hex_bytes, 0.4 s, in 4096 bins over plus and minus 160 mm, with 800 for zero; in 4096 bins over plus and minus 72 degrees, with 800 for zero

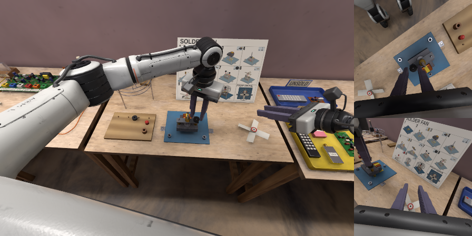R 340 423 375, -43 57 70, 85 0 53, 32. L 82 450 375, 0 100 0, -88 0 48, 29. Base. Head 13 51. Camera 560, 0 78 63, 100 0 0

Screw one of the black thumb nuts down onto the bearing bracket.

800800800800800800C027FE7FD7FA8007F92CFC56800800800800800
